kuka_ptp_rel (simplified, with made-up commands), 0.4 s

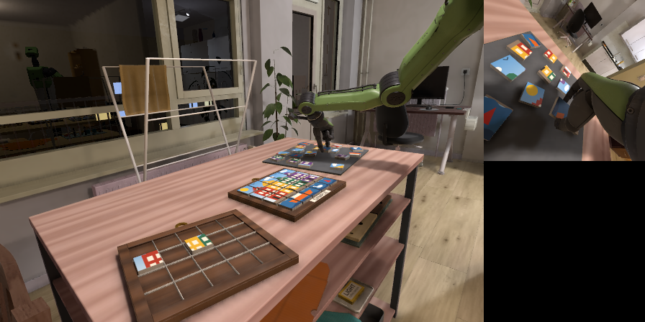R joints 17 36 65 -107 98, 366 -537 49, -20 9 -98, -52 -86 2, 25, tips 15 19 124, 15 74 125, 6 45 63, -10 43 56. Torso joints 853. Base. Camera 531 601 335, 16 -95 -29, -99 -15 -5

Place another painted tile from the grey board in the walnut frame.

PTP_REL {A1 1.13, A2 -0.22, A3 3.31, A4 4.78, A5 -11.56}
GRIP(9.9)
